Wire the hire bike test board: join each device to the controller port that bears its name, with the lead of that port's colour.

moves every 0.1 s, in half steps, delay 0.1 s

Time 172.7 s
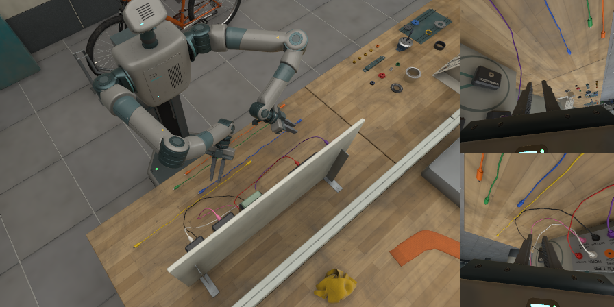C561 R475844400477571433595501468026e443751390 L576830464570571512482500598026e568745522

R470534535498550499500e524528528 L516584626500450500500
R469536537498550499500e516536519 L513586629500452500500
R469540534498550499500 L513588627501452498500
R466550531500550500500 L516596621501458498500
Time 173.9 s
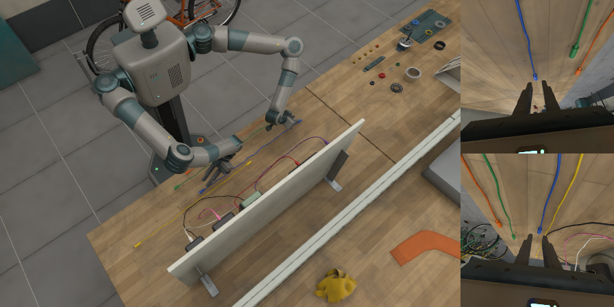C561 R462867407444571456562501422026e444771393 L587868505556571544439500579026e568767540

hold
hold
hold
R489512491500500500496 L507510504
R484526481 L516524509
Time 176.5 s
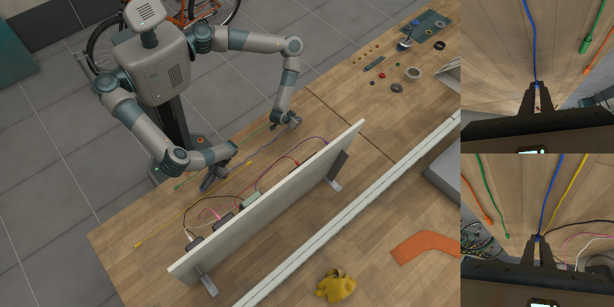C561 R458868401448571452567500426012e440771390 L592869505557571541441500581012e568768541

R541408498500452500500 L484448457501512498500
R542412497499452502500 L487462466500510500500
R542414497500452500500 L484466466500510500500
R541414495500452500500 L479458456498514499500e501480474
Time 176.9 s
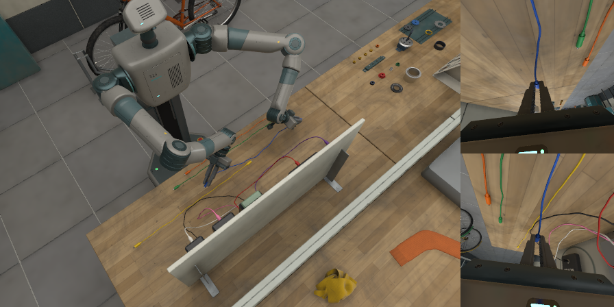C561 R465854400462571440584500446012e443758390 L590861499560571538447500585012e569764540

R539414494500450500500 L473450443498520499500e502472467
R537412490500450500500 L466448432500526500500e500476460
R537410484500452500500 L458450425500530500500e500478460
R535408477500454500500 L452456420501536498500e499480457
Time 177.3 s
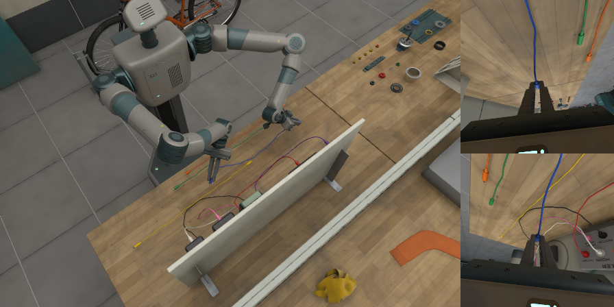C561 R472841399480571432596500471012e443745390 L586854490564571531457500590012e569760536

R531414476500456500500 L445460417501540498500e497482451
R524426478500462500500 L440466413500544500500e494486448
R520434480500468500500 L434466408500546500500e494482445
R518440481500472500500 L433468406500548500500
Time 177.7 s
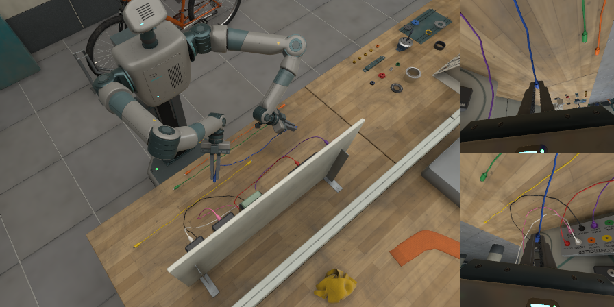C561 R477828395496571430600500494012e438732388 L578848476569570516477500597012e569757529

R517444480500472500500 L431470405500550500500
R517444480498472499500 L428470405500550500500
R516444482498472499500 L428468405500550500500
R516444482498474499500 L427468404500550500500
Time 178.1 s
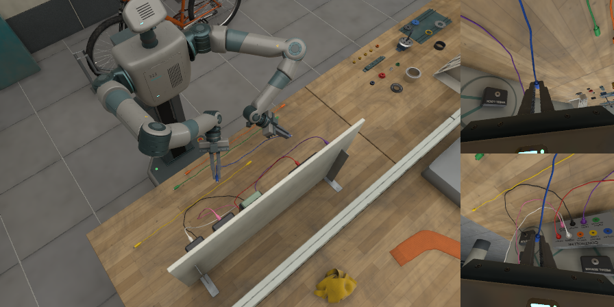C561 R480820393505571430600500508012e433723386 L569844463571571500501500600012e568754520

R516444482500474500500 L427468404500548500500
R517444483500474500500 L427468407500548500500e486474449
R517444483500472500500 L426468405500550500500e485474450
R516444482500472500500 L426468405500550500500e485470453
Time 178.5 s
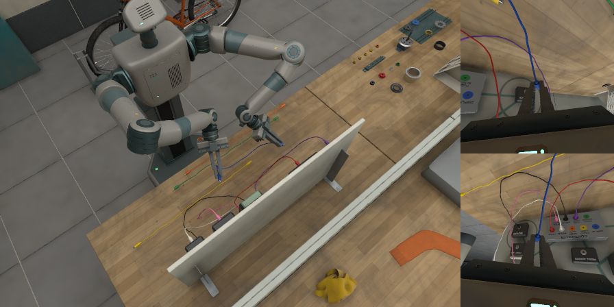C561 R484810389517571431597500524012e426715384 L557839446568571479531499595012e566751512

R516442482500472500500 L424468407500550500500e483470455
R517444483500472500500 L424468407499550502500e484470460
R518442481500472500500 L424470407499548502500e482470459
R520436480498468499500 L426470405500548500500
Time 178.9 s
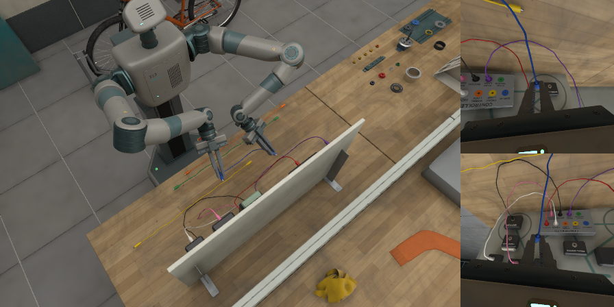C561 R487802386527571435592500539012e417708382 L545835431559571461555499583012e563746504

R530430468498466499500 L435480400500546500500
R543428450498462499500 L450498392500544500500
R556440434501466498500e430486480 L478524390499536502500
R563462422501476498500 L514550394497524500500
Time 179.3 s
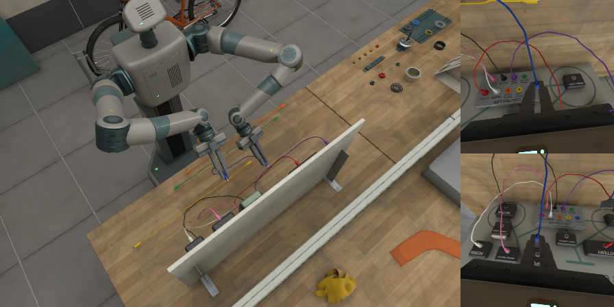C561 R492791381539571441583500555012e406703379 L536832415548571448574499567012e560742497

R563486420 L540564403
R563502420 L556564416
R555508432 L554550430e486528470
R544508445 L544530448e488520477
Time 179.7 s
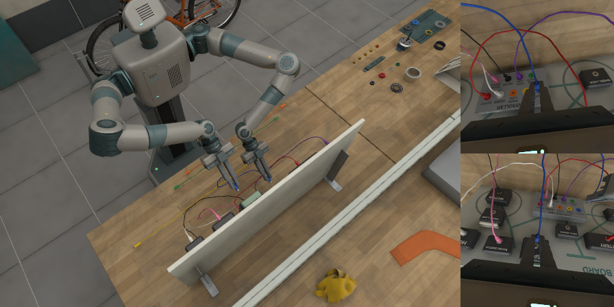C561 R502789368543571445579500561012e401704377 L541842399544571444579500561012e558748492

R528504464 L531514463500500500500
R515502479 L517506480
R506498490 L509500489
hold
